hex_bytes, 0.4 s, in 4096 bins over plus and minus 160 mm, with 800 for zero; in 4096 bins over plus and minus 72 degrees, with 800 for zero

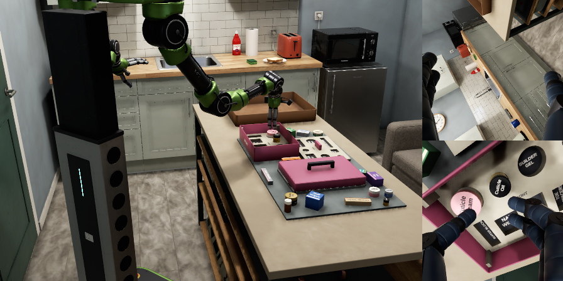R 283 716 1952, 0 100 -1, -29 -1 -96, 39, tips 0 -29 145, 12 27 147, -12 27 147. L -385 513 2177, 59 45 67, -58 82 -4, 126, tips 0 75 145, 12 -74 147, -12 -74 147. Base. Camera 827, -1 38 93, 100 2 0

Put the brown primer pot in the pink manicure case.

8C3D3C80E7F980A496C798007F08088008048078008038078047FD7FC800800800000800800800800800800800800800800800800
